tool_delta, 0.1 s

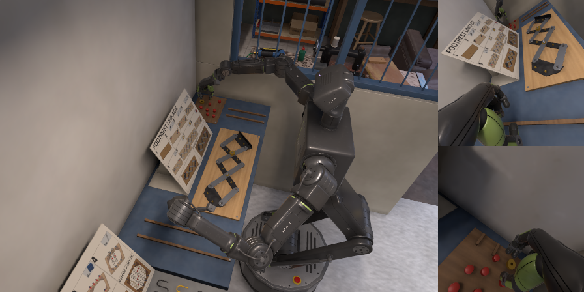R -31 1059 1425, 1 100 0, -97 1 25, 33, tips 15 23 124, 23 70 125, 6 71 125, -10 40 66, -22 39 59. L -88 1030 631, 0 100 0, 17 0 -99, 18, tips 17 -24 106, 17 -70 108, 6 -43 74, -10 -40 66, -21 -39 60. Base. Camera 1950, 3 71 70, 100 -4 0

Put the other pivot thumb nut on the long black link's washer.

R463522508499500500499t500499500i500500500m500500500r500500500l501500499 L500500500500500500501t500501500i500499500m500500500r500500500l500500500 B500500500
